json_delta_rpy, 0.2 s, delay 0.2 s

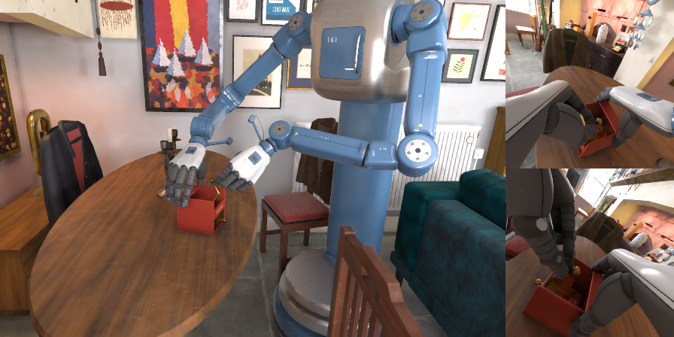R 704 -229 104, 16 10 -98, 84 50 19, 129, tips 21 -8 177, 29 147 177, 5 137 179, -18 136 173, -39 138 151. L 635 -166 163, 25 -68 -69, -90 -43 9, 0, tips 21 -55 176, 24 -74 178, 9 -62 97, -14 -58 86, -30 -57 78. Camera 1366 705 583, -68 -66 -31, -70 71 3

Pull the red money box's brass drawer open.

{"right": {"position": {"x": -0.2, "y": 0.1, "z": -0.1}, "grip": 0.83, "thumb": {"thumb_x": 0.2, "thumb_y": -1.3, "thumb_z": 0.2}, "index": {"index_x": 0.5, "index_y": 1.7, "index_z": -0.2}, "ring": {"ring_x": 0.0, "ring_y": -2.5, "ring_z": 0.0}}, "left": {"position": {"x": -4.2, "y": 9.2, "z": 0.7}}}
